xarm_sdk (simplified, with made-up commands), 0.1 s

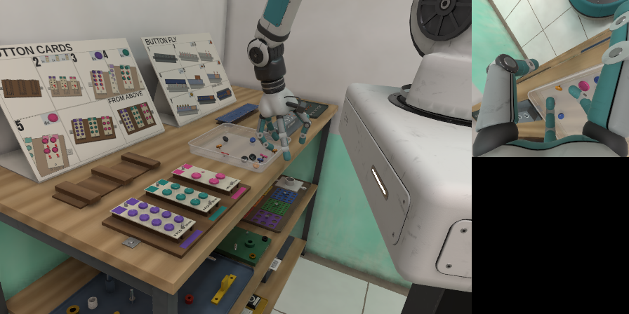R 221 -495 55, -32 -12 -94, 92 -27 -28, 72, tips 0 -44 147, 112 -37 129, 26 36 146, -26 35 146, -111 -36 131. Base. Camera 264 410 393, 9 -91 -41, -99 -13 8
arm.set_servo_cartesian([221.4, -494.8, 54.9, -163.4, 11.6, 77.0])
arm.set_gripper_position(386)
arm.move_thumb(0.0, -44.2, 146.6)
arm.move_index(112.3, -36.6, 129.3)
arm.move_middle(25.6, 35.5, 146.3)
arm.move_ring(-25.9, 35.2, 146.3)
arm.move_little(-111.3, -36.0, 130.7)
base.move(0.0, 0.0, 0.0)

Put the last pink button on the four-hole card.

arm.set_servo_cartesian([221.9, -494.7, 55.9, -163.2, 11.3, 77.7])
arm.set_gripper_position(388)
arm.move_thumb(0.0, -44.3, 146.6)
arm.move_index(112.4, -36.6, 129.2)
arm.move_middle(25.6, 36.0, 146.1)
arm.move_ring(-25.6, 35.1, 146.2)
arm.move_little(-113.3, -36.6, 128.6)
